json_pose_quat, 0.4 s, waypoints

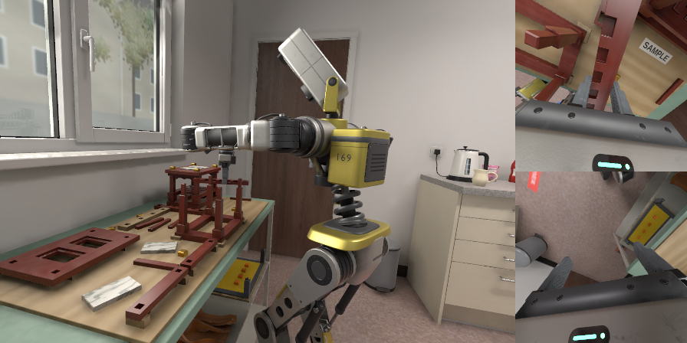R 300 -340 245, 0 0 -100, 20 98 0, 110. L 484 116 167, 0 0 -100, 76 -65 0, 34. Base. Camera -426 725 357, 74 -66 -13, -65 -75 5
{"right": {"position": [0.300, -0.340, 0.245], "rotation": [0.001, -0.100, -0.995, 0.001], "gripper": 0.110}, "left": {"position": [0.484, 0.116, 0.167], "rotation": [0.002, 0.908, 0.419, -0.002], "gripper": 0.034}, "base": [0.000, 0.000, 0.000]}

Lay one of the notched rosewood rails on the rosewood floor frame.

{"right": {"rotation": [0.001, -0.100, -0.995, 0.002]}, "left": {"position": [0.479, 0.186, 0.247], "rotation": [-0.002, 0.750, 0.661, 0.001], "gripper": 0.000}}
